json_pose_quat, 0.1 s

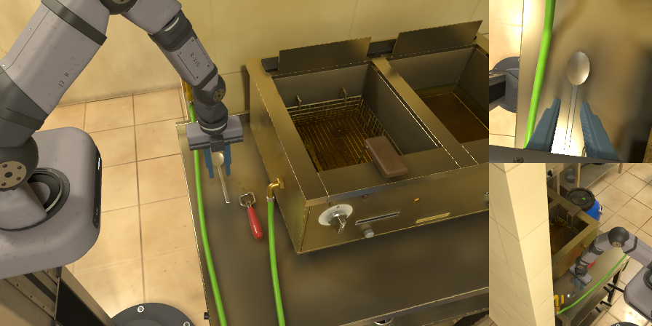R 404 191 28, 1 1 -100, 100 -2 1, 33. Camera 337 -435 774, 14 64 -75, 97 -23 -2
{"arm": {"position": [0.404, 0.191, 0.028], "rotation": [0.001, 0.713, 0.701, 0.007], "gripper": 0.033}}

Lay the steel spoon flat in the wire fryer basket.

{"arm": {"position": [0.404, 0.191, 0.027]}}
